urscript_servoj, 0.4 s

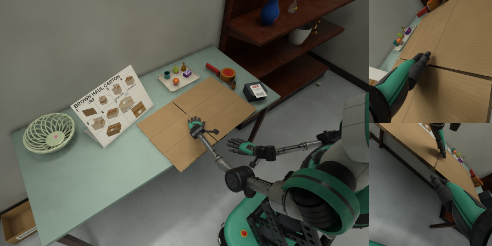R joints 14 21 -61 110 -18 -77 66, 369 3 -9, 10 0 -100, 100 0 10, 28, tips 56 104 74, 26 140 101, 5 153 102, -18 145 97, -39 122 86. L joints 48 5 -26 42 45 -48 -39, 642 84 -6, 5 -3 -100, -74 66 -5, 32, tips 55 -104 74, 27 -145 95, 5 -158 97, -18 -146 96, -40 -123 85. Torso joints 318. Base. Camera 135 642 1104, 45 -40 -80, -66 -75 1
servoj([0.2418, 0.3737, -1.0640, 1.9264, -0.3228, -1.3476, 1.1532]) # right
rq_move(180) # right
set_thumb([0.056, 0.104, 0.074]) # right
set_index([0.026, 0.140, 0.101]) # right
set_middle([0.005, 0.153, 0.102]) # right
set_ring([-0.018, 0.145, 0.097]) # right
set_little([-0.039, 0.122, 0.086]) # right
servoj([0.8357, 0.0858, -0.4587, 0.7268, 0.7867, -0.8450, -0.6785]) # left
rq_move(169) # left
set_thumb([0.055, -0.104, 0.074]) # left
set_index([0.027, -0.145, 0.095]) # left
set_middle([0.005, -0.158, 0.097]) # left
set_ring([-0.018, -0.146, 0.096]) # left
set_little([-0.040, -0.123, 0.085]) # left
set_torso([0.318])
set_base([0.000, 0.000, 0.0000])

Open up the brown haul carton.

servoj([0.2476, 0.3714, -1.0589, 1.9175, -0.3144, -1.3424, 1.1492]) # right
set_index([0.026, 0.142, 0.098]) # right
set_middle([0.004, 0.153, 0.102]) # right
set_little([-0.040, 0.123, 0.085]) # right
servoj([0.8803, 0.0599, -0.4712, 0.6363, 0.7760, -0.8576, -0.6806]) # left
rq_move(212) # left
set_thumb([0.056, -0.104, 0.075]) # left
set_index([0.027, -0.142, 0.098]) # left
set_middle([0.004, -0.150, 0.105]) # left
set_ring([-0.018, -0.143, 0.099]) # left
set_little([-0.040, -0.123, 0.084]) # left
set_base([0.000, 0.000, -0.0004])
